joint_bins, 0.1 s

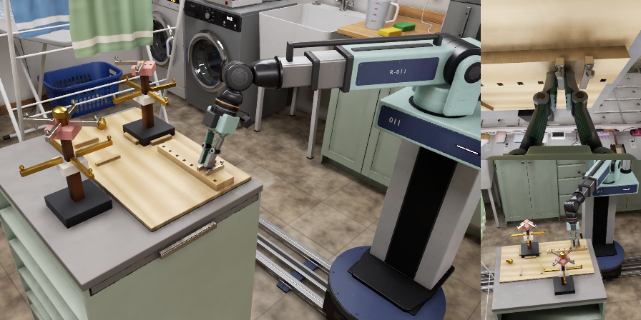R joints 33 87 62 59 15 -67 -37, 632 -320 51, 43 0 -90, 0 100 0, 9. Torso joints 654. Base. Camera 1222 390 635, -60 -60 -53, -72 69 4

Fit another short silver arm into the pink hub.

128 130 128 128 128 126 129 0 128 128 128 128
